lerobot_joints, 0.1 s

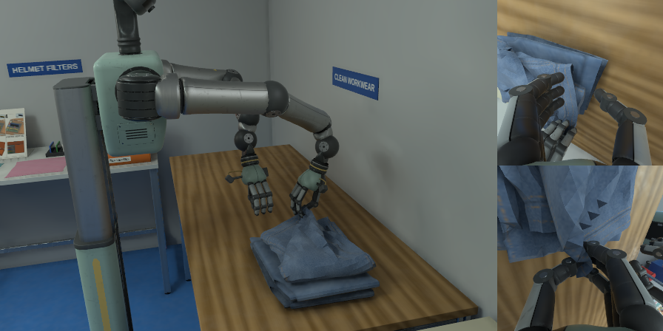R joints 87 -3 -128 46 -74 41 -47, 544 -65 926, -39 1 -92, -92 -10 38, 0, tips 0 -2 142, 23 0 143, 0 15 147, -23 0 142. L joints 81 23 -107 114 -51 -19 91, 407 -47 944, 7 -38 -92, -13 91 -38, 47, tips 0 32 145, 23 -33 147, 0 -33 146, -23 -33 146. Torso joints 858. Base. Camera 100 -1385 1558, 19 93 -32, 97 -22 -5
{"right_j1.pos": 86.6, "right_j2.pos": -3.5, "right_j3.pos": -127.6, "right_j4.pos": 45.6, "right_j5.pos": -74.4, "right_j6.pos": 40.9, "right_j7.pos": -47.3, "right_grip.pos": 0, "right_thumb_x.pos": 0.0, "right_thumb_y.pos": -2.1, "right_thumb_z.pos": 141.6, "right_index_x.pos": 23.0, "right_index_y.pos": 0.3, "right_index_z.pos": 142.7, "right_middle_x.pos": 0.0, "right_middle_y.pos": 15.1, "right_middle_z.pos": 147.4, "right_ring_x.pos": -23.0, "right_ring_y.pos": 0.3, "right_ring_z.pos": 142.3, "left_j1.pos": 80.8, "left_j2.pos": 22.7, "left_j3.pos": -107.0, "left_j4.pos": 113.7, "left_j5.pos": -50.9, "left_j6.pos": -19.2, "left_j7.pos": 91.5, "left_grip.pos": 37, "left_thumb_x.pos": 0.0, "left_thumb_y.pos": 31.6, "left_thumb_z.pos": 144.5, "left_index_x.pos": 23.0, "left_index_y.pos": -32.7, "left_index_z.pos": 146.6, "left_middle_x.pos": 0.0, "left_middle_y.pos": -32.8, "left_middle_z.pos": 146.4, "left_ring_x.pos": -23.0, "left_ring_y.pos": -32.9, "left_ring_z.pos": 146.4, "t1.pos": 858.3, "forward.pos": 0.0, "left.pos": 0.0, "turn_left.pos": 0.0}

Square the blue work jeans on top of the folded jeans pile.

{"right_j1.pos": 86.6, "right_j2.pos": -3.5, "right_j3.pos": -127.6, "right_j4.pos": 45.5, "right_j5.pos": -74.4, "right_j6.pos": 40.9, "right_j7.pos": -47.3, "right_grip.pos": 0, "right_thumb_x.pos": 0.0, "right_thumb_y.pos": 10.7, "right_thumb_z.pos": 134.1, "right_index_x.pos": 23.0, "right_index_y.pos": -1.0, "right_index_z.pos": 142.2, "right_middle_x.pos": 0.0, "right_middle_y.pos": -1.5, "right_middle_z.pos": 141.1, "right_ring_x.pos": -23.0, "right_ring_y.pos": -0.8, "right_ring_z.pos": 141.8, "left_j1.pos": 77.9, "left_j2.pos": 24.0, "left_j3.pos": -106.5, "left_j4.pos": 113.2, "left_j5.pos": -46.3, "left_j6.pos": -21.0, "left_j7.pos": 89.8, "left_grip.pos": 35, "left_thumb_x.pos": 0.0, "left_thumb_y.pos": 30.0, "left_thumb_z.pos": 144.5, "left_index_x.pos": 23.0, "left_index_y.pos": -29.2, "left_index_z.pos": 146.5, "left_middle_x.pos": 0.0, "left_middle_y.pos": -29.7, "left_middle_z.pos": 146.4, "left_ring_x.pos": -23.0, "left_ring_y.pos": -30.3, "left_ring_z.pos": 146.3, "t1.pos": 858.3, "forward.pos": 0.0, "left.pos": 0.1, "turn_left.pos": 0.0}
